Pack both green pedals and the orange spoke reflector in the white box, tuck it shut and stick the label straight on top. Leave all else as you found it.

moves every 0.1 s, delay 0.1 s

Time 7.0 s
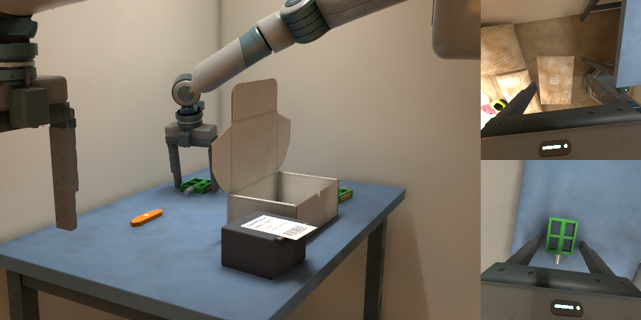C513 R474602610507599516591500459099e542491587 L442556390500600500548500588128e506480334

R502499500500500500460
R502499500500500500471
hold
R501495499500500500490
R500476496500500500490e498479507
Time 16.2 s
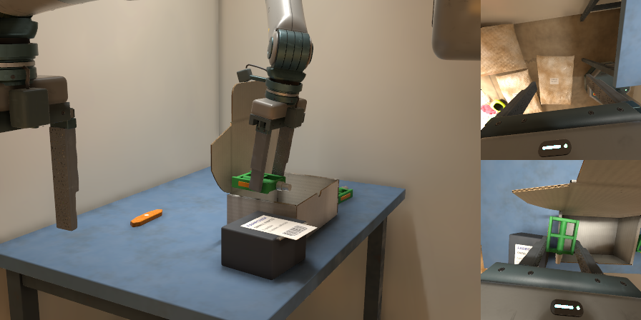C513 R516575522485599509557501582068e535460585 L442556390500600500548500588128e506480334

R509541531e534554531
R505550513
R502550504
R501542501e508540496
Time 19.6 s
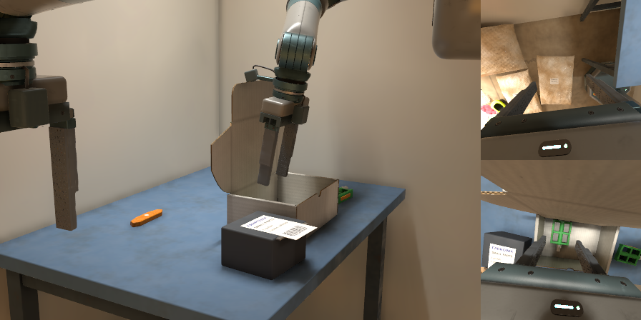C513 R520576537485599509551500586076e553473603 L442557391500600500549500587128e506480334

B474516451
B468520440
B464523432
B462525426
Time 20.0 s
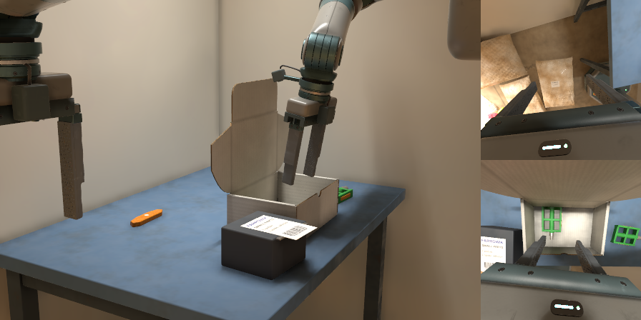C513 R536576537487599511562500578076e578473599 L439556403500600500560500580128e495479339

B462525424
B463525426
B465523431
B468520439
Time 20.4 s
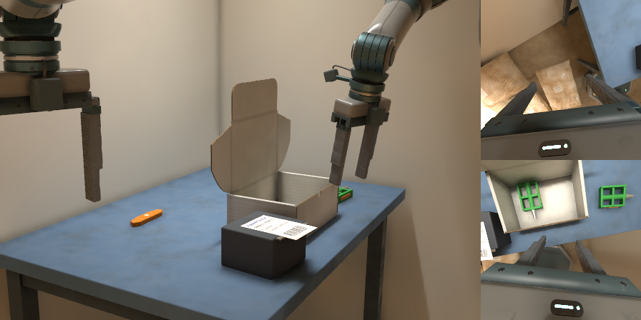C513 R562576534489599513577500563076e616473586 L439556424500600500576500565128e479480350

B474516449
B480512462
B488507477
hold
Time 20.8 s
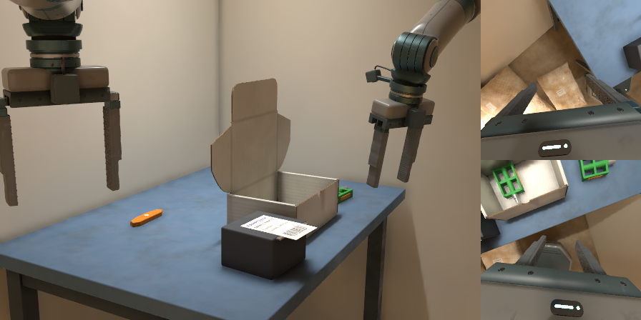C513 R580576529491598515586500551076e641473572 L441556439500600500585500553128e469481360

hold
hold
hold
hold
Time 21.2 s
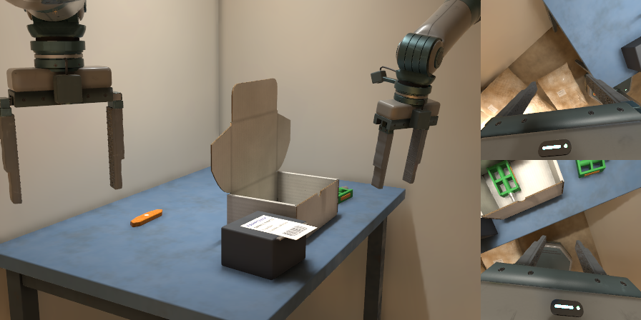C513 R581576529491599515587500549076e643473570 L441557441500600500586500551128e468481361

hold
hold
hold
hold
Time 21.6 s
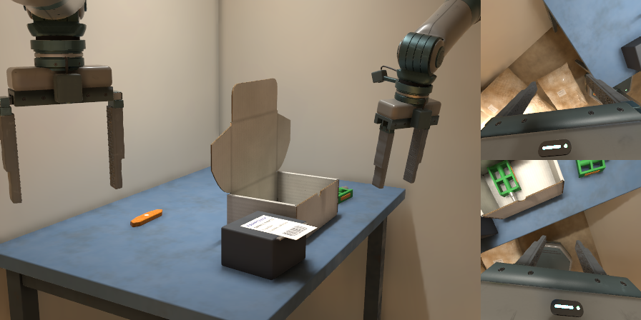C513 R581576528491598515587500549076e643473570 L441556441500600500586500551128e468480360

hold
hold
R498495512500506500523
R493491527500514500500
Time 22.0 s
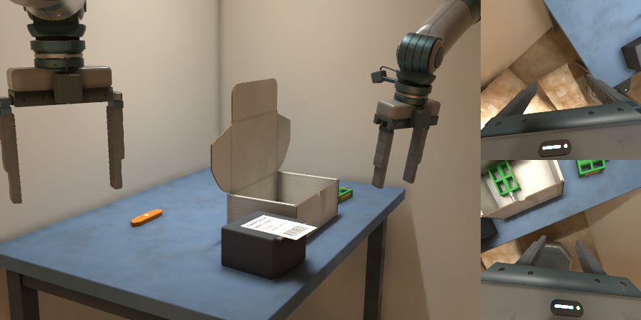C513 R581576529491599515587500549076e643473570 L441557441500600500586500551128e468480360

R488487546499522500500
R485486556499528500500e508488503
R483488563499531501500e505489502
R483493564500532501500
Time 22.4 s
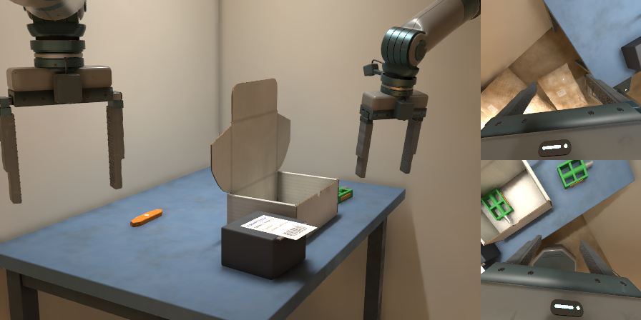C513 R577573542495599515596500529099e646470571 L441556441500600500586500551128e468480360

R483501564500532501500
R483508563499532500500
R483516562499532500500e482518494
R484522561500532500500e478519492
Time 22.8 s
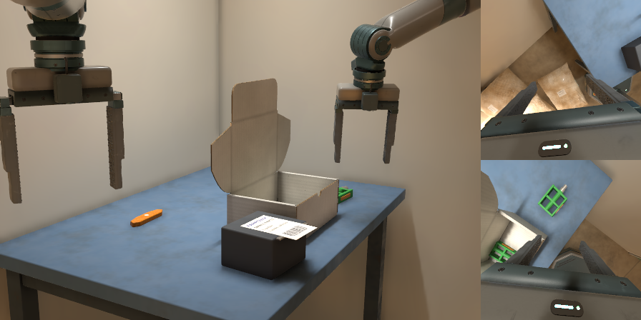C513 R571572565501599515599500489099e646470571 L441556441500600500586500551128e468480360

R484528558501532501500
R485530555501531501500
R488526543501525501500
R492519530501517501500
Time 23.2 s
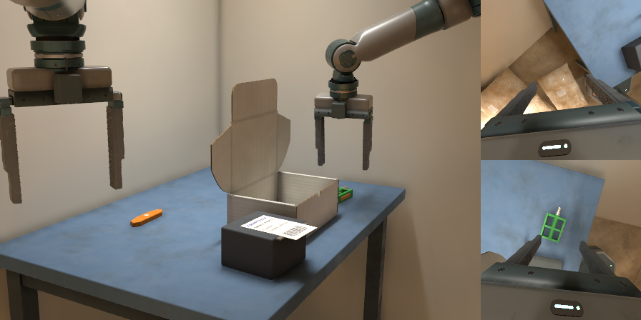C513 R565581586507599512588499452099e637478568 L441557441500600500586500551128e468480360

R497510515501509501500
hold
hold
hold
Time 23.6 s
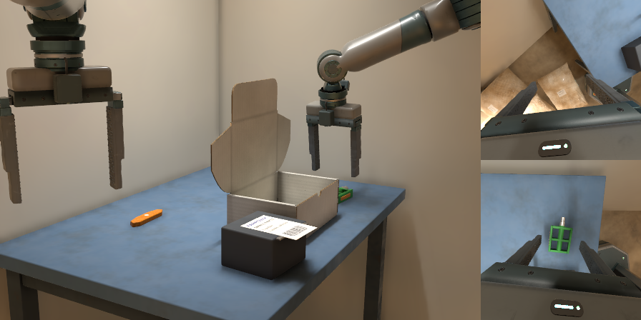C513 R563587594509599510579500438099e632484565 L441556441500600500586500551128e468480360

hold
R501512501500499500500
R502525502500498500500
R504532502e487521490
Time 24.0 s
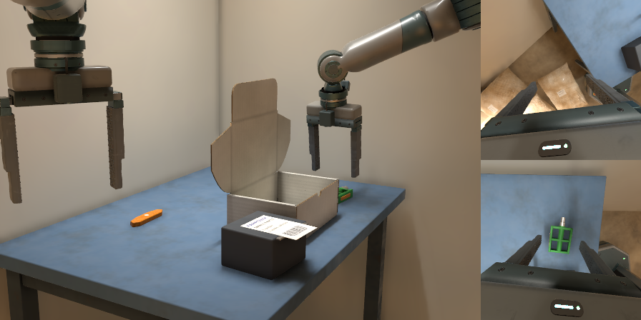C513 R563587594508599511579500438099e632484565 L441556441500600500586500551128e468480360

R504529502
R503525502501499500500
R503521502
R503514501
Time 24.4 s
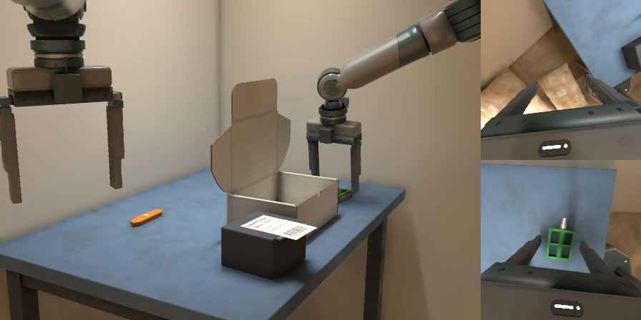C513 R564598595509599511580500440099e629491562 L441556441500600500586500551128e468480360

hold
hold
R502499499500500500460
R502499499500500500460
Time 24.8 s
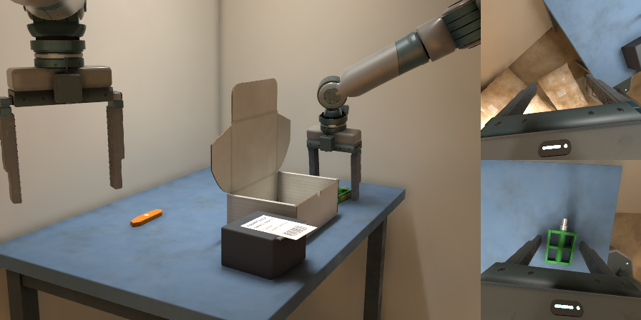C513 R564602595509599512580500440099e628494560 L441556441500600500586500551128e468480360

R502499500500500500468
hold
R501496499500500500490
R499477497500500500490
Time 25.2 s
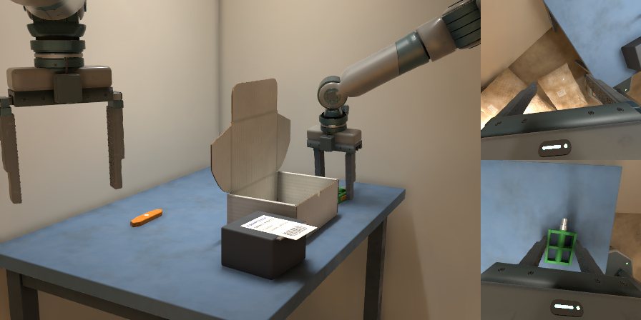C513 R564602595509599512580500440068e628494560 L441556441500600500586500551128e468480360

R497458495
R498459496
R501476497
hold
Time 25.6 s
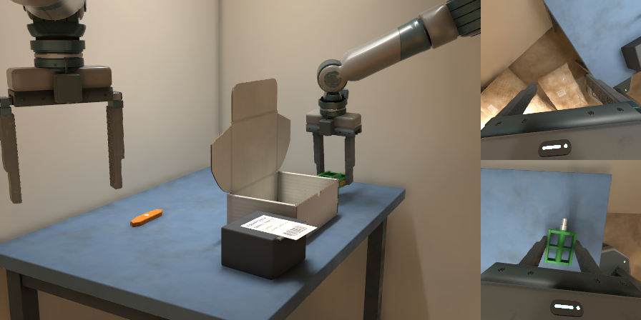C513 R563591594509599512580500440068e631487564 L441556441500600500586500551128e468480360

hold
hold
hold
hold
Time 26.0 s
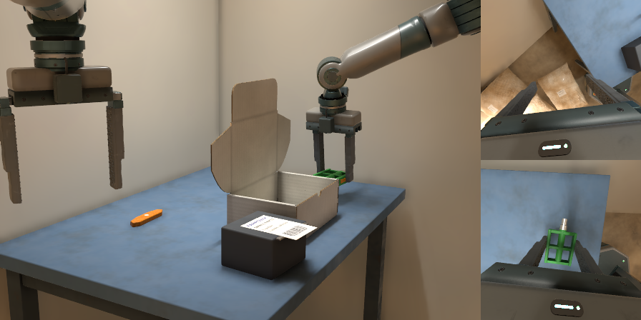C513 R563591594509599511580500440068e631486564 L441557441500600500586500551128e468480360

R501498499
hold
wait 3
R500485489500491501500e503487505
R499471478500482501500
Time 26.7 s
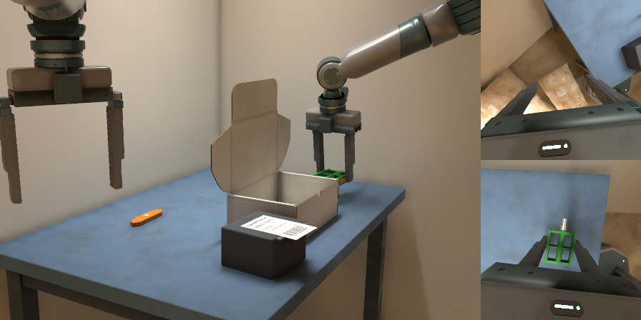C513 R563590594509599511580500440068e631486564 L441557441500600500586500551128e468480360

R499456468500473500500
R501451463499468499500
R502448461499465499500
R502449461499464500500e515463509
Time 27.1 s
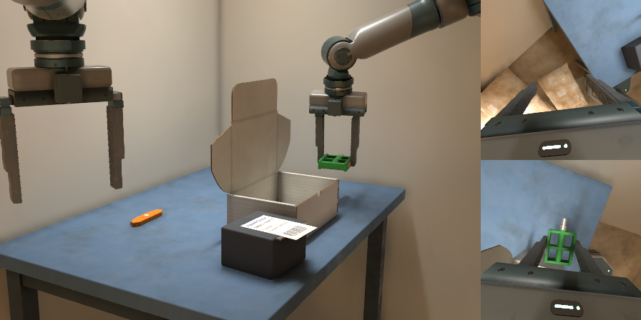C513 R562576583504599514595500470068e637476568 L441556441500600500586500551128e468480360

R499456463499464500500
R494464465499464499500
R486476467499464499500
R478487470499464499500
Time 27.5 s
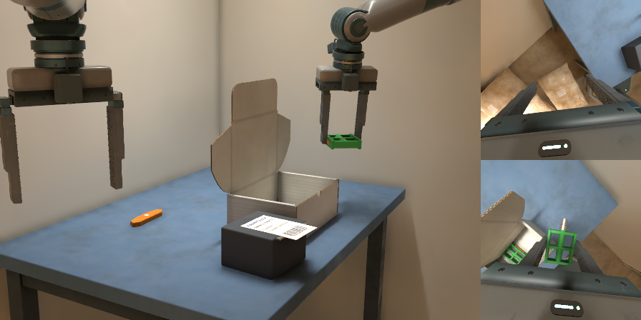C513 R561562571498599514599500513068e641465571 L441556441500600500586500551128e468480360

R470500473500464500500e476501493
R464511476500464500500e467509489
R457522478500465501500e463516486
R453530480500465501500e459525482
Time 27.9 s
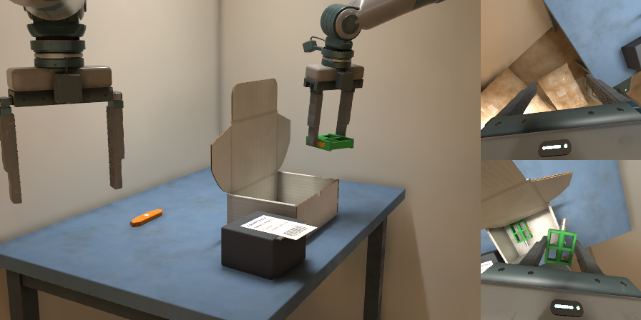C513 R549562561493599512584499555068e634464569 L441556441500600500586500551128e468480360

R453537482500466501500e458530479
R457540485500469501500e461534477
R469546489500478501500e469535478
R483550493501488501500
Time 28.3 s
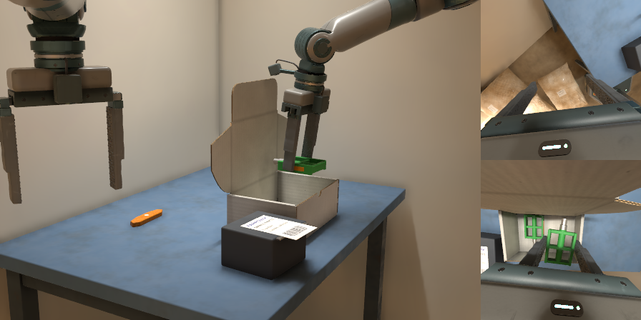C513 R533576556489599507556500583068e620473562 L441557441500600500586500551128e468480360

R494552497501495501500
R500550499
R502543500
R502533500
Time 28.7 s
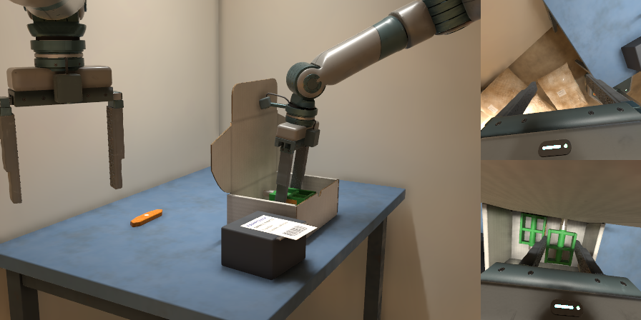C513 R529594554488599506549500587068e614486556 L441556441500600500586500551128e468480360

R502518500
R501507500
hold
hold
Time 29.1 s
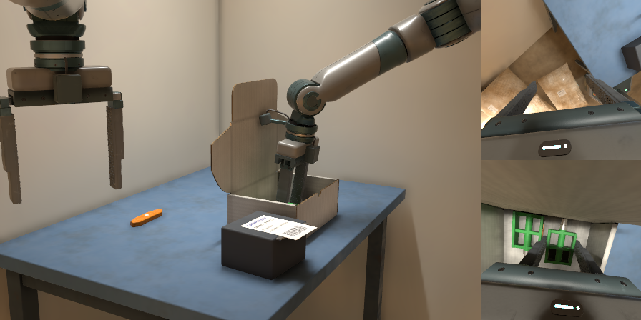C513 R529601555488599507550500587068e613493553 L441556441500600500586500551128e468480360

hold
hold
R502499499500500500510
R502498499500500500508
R502496499
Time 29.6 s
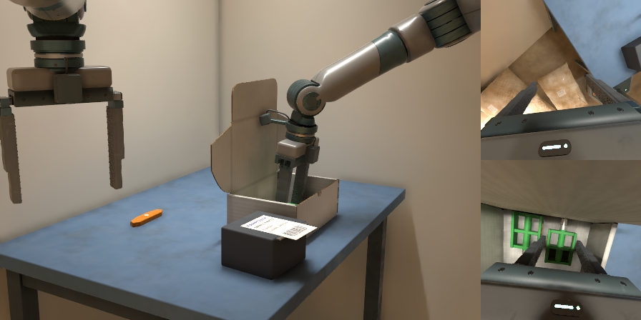C513 R529601555488599507550500587077e613493553 L441556441500600500586500551128e468480360

R501483500e498488503
R501468500e501477508
R501455500e502471511
R502452499e503470511
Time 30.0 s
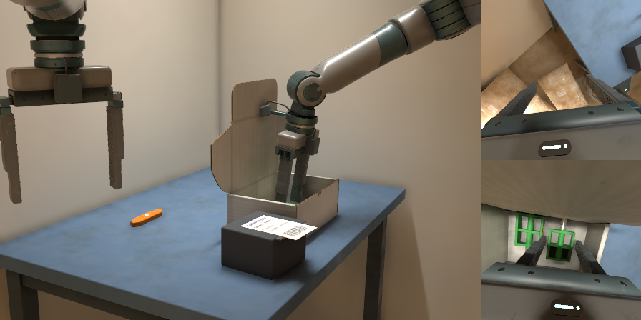C513 R529594555488599507550500587076e613489555 L441556441500600500586500551128e468480360

R502452499e504470510
R501455499
R502468499
hold
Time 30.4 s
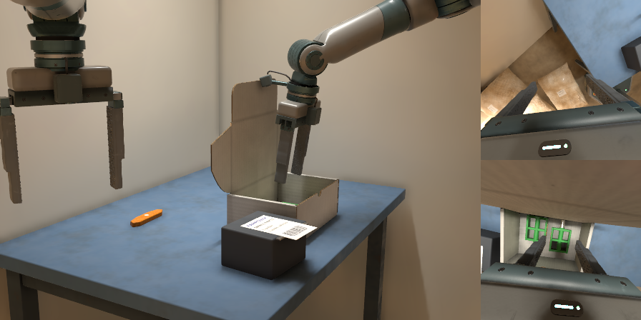C513 R529578554488599507550500587076e615478559 L441556441500600500586500551128e468480360

R502495500
hold
hold
B500500499
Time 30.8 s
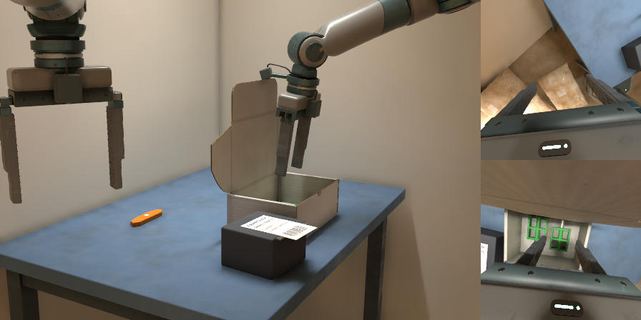C513 R530576555488599507550500587076e616475560 L441557441500600500586500551128e468480360

B500499489
B499498472
B499497459
B499497459
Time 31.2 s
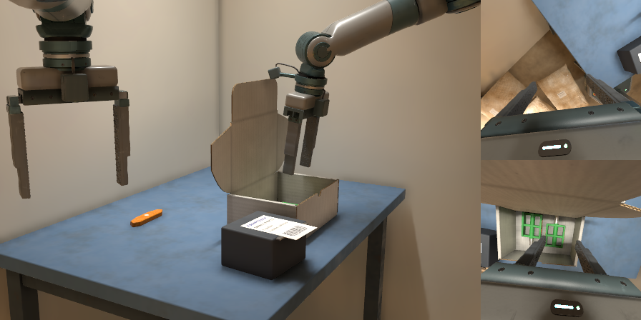C513 R537576559489599508554500584076e621475560 L442557450501600500588499547128e466480366

B500498471
hold
hold
hold
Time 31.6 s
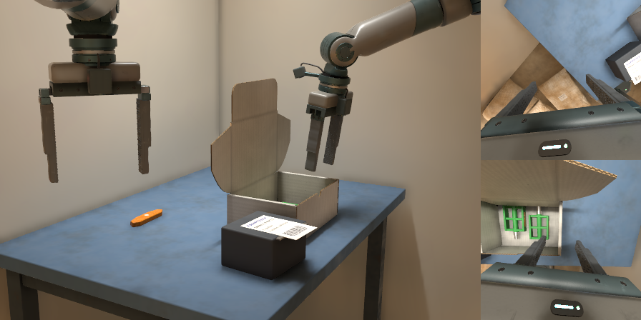C513 R548576566489599508560501580076e634475560 L446556464500600499591500540128e463480380

hold
hold
hold
hold
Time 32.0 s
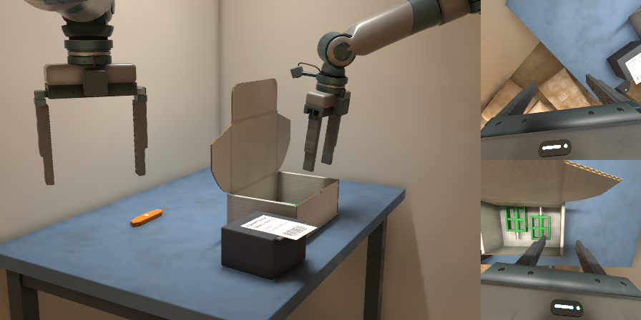C513 R547576565489599508560500580076e634475560 L446556463500600500591500541128e463480380

hold
hold
hold
hold
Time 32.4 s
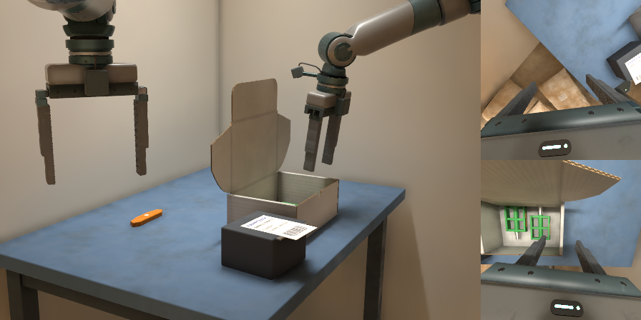C513 R547576565489599508560500580076e634475560 L446557463500600500591500541128e463480380

hold
Re501506499
R501499499e504519498
Re507532496
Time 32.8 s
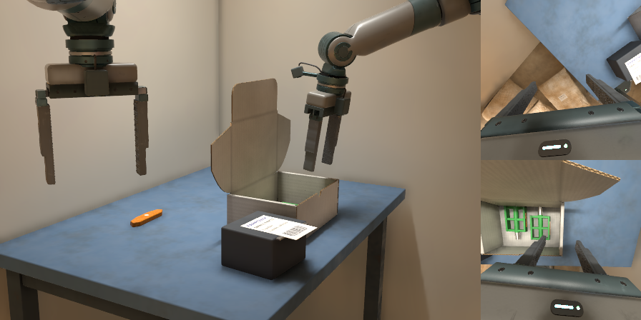C513 R547576565489599508560500580076e634476560 L446556463500600500591500541128e463480380

Re508539494
Re509540492
Re507540490
Re506539488
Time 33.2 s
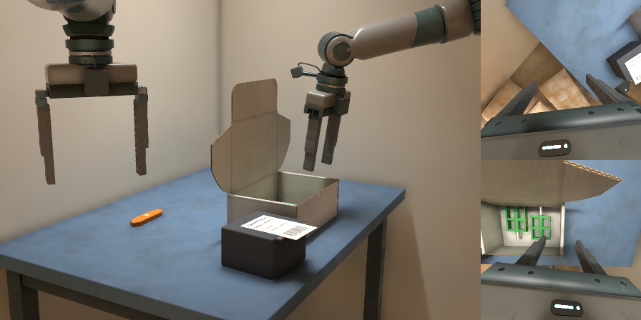C513 R547576565489599508560500580076e638487559 L446556463500600500591500541128e463480380

Re503539486
Re501538484
Re499538482
Re497536480
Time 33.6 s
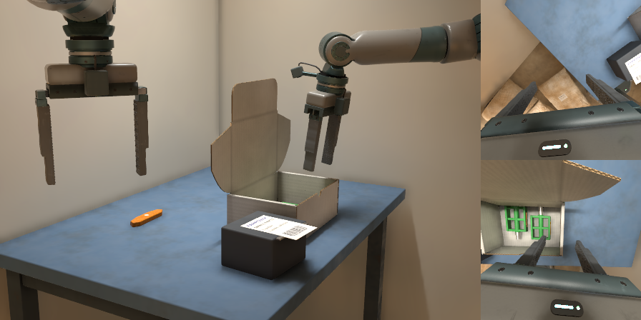C513 R547576565489599508560500580076e640501554 L446557463500600500591500541128e463480380

Re496535479
Re494534477
Re492532476
Re490530474
